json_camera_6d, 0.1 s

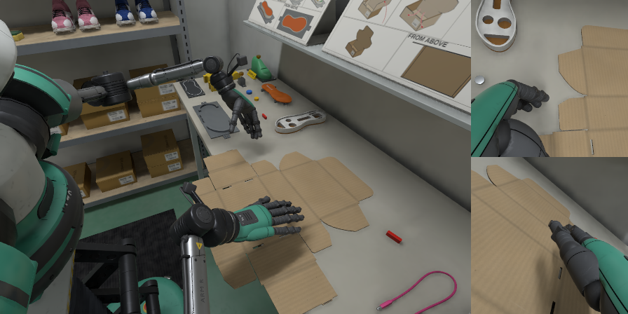R 56 182 583, 24 65 72, 86 -49 16, 29, tips 55 104 74, 27 143 97, 4 154 102, -17 145 97, -40 120 88. L 32 -78 760, 5 99 -15, -74 -6 -67, 96, tips 15 12 123, 21 -106 124, 4 -106 125, -13 -107 122, -28 -104 102. Base. Camera 1371, -4 -77 -64
{"right": {"position": [0.056, 0.182, 0.583], "rotation": [-0.455, -0.586, 0.671, 0.859, -0.488, 0.156], "gripper": 0.029, "thumb": [0.055, 0.104, 0.074], "index": [0.027, 0.143, 0.097], "middle": [0.004, 0.154, 0.102], "ring": [-0.017, 0.145, 0.097], "little": [-0.040, 0.120, 0.088]}, "left": {"position": [0.032, -0.078, 0.760], "rotation": [0.673, -0.139, -0.726, -0.738, -0.064, -0.672], "gripper": 0.096, "thumb": [0.015, 0.012, 0.123], "index": [0.021, -0.106, 0.124], "middle": [0.004, -0.106, 0.125], "ring": [-0.013, -0.107, 0.122], "little": [-0.028, -0.104, 0.102]}, "base": [0.000, 0.000, 0.000]}

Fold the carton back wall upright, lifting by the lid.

{"right": {"position": [0.040, 0.175, 0.605], "rotation": [-0.468, -0.579, 0.668, 0.832, -0.543, 0.113], "gripper": 0.029, "thumb": [0.055, 0.104, 0.074], "index": [0.027, 0.143, 0.098], "middle": [0.004, 0.153, 0.102], "ring": [-0.018, 0.145, 0.097], "little": [-0.040, 0.123, 0.085]}, "left": {"position": [0.042, -0.085, 0.760], "rotation": [0.706, -0.276, -0.653, -0.701, -0.134, -0.701], "gripper": 0.096, "thumb": [0.015, 0.012, 0.123], "index": [0.021, -0.106, 0.124], "middle": [0.004, -0.106, 0.125], "ring": [-0.013, -0.107, 0.122], "little": [-0.028, -0.104, 0.102]}, "base": [0.000, 0.000, 0.000]}
